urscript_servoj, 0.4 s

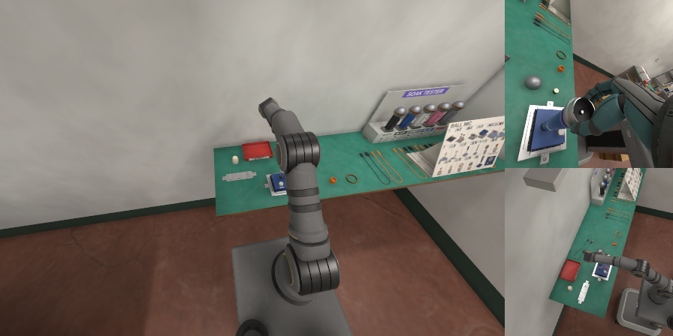R joints 2 43 -1 66 -29 93 129, 512 -113 1018, 0 0 -100, -61 -79 0, 46, tips 13 7 105, 21 66 105, 6 66 105. Torso joints 591. Base. Camera 15 144 1558, 62 -12 -78, -18 -98 0
servoj([0.0299, 0.7575, -0.0225, 1.1580, -0.5019, 1.6273, 2.2585])
rq_move(109)
set_thumb([0.013, 0.007, 0.105])
set_index([0.021, 0.066, 0.105])
set_middle([0.006, 0.066, 0.105])
set_torso([0.591])
set_base([0.000, 0.000, 0.0000])

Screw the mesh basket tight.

servoj([0.0188, 0.5947, 0.0042, 1.4238, -0.6425, 1.3617, 2.0395])
rq_move(90)
set_thumb([0.013, 0.004, 0.105])
set_index([0.021, 0.069, 0.105])
set_middle([0.006, 0.068, 0.106])
set_base([0.000, 0.000, -0.0001])
